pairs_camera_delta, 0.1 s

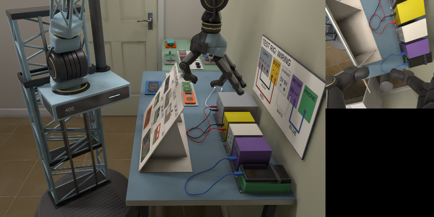R 138 -83 925, -5 87 49, 93 22 -30, 44, tips 0 -35 158, 30 125 157, 0 33 160, -30 124 157. Base. Camera 683, 1 -87 -49

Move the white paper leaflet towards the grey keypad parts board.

position x=-24 y=-20 z=+42 rotation rx=+1.2 ry=-12.4 rz=+4.8 grip=+1 thumb thumb_x=+0 thumb_y=+0 thumb_z=+0 index index_x=+0 index_y=+0 index_z=-1 middle middle_x=+0 middle_y=+0 middle_z=+0 ring ring_x=+0 ring_y=+0 ring_z=+0 | base forward=+0 left=+0 turn_left=+0.0
